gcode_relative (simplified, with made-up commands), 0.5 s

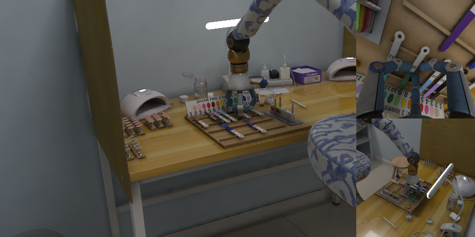R 561 169 23, 0 -2 -100, -9 100 -2, 20, tips 0 -18 133, 15 9 133, -16 9 133. Base. Camera -647 690 477, 92 -22 -33, -26 -96 -8

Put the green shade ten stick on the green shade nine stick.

G91 G1 X-0.9 Y0.6 Z-1.7 A0.0 B0.0 C0.0 S11.8
M100 (thumb) 0.0 5.6 0.1
M100 (index) -4.3 -2.1 -0.2
M100 (middle) 5.3 -2.1 -0.2
